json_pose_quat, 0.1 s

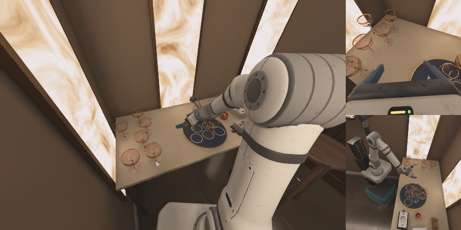R 537 113 178, 39 58 -72, 83 -56 0, 110. Base. Head 3 40. Camera 9 154 662, 77 3 -64, 4 -100 0
{"arm": {"position": [0.537, 0.113, 0.178], "rotation": [0.177, -0.818, -0.435, -0.331], "gripper": 0.110}, "base": [0.000, 0.000, 0.000], "head": [0.044, 0.694]}

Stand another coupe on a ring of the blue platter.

{"arm": {"position": [0.492, 0.146, 0.176], "rotation": [0.198, -0.788, -0.495, -0.307]}}
